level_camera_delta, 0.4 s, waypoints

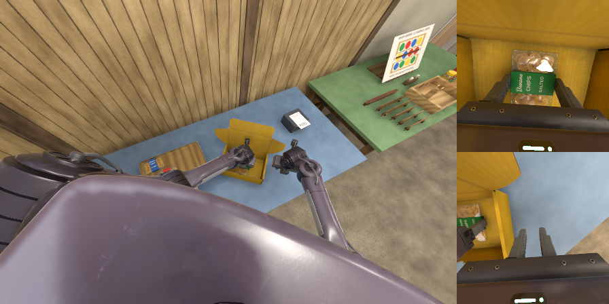R 257 753 320, 5 98 20, 96 0 -27, 22. L 85 853 386, 5 98 20, 96 0 -27, 77. Base. Camera 877, 0 88 48, 100 0 0

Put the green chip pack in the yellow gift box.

R500500500 L499503499500500500515 B500500500
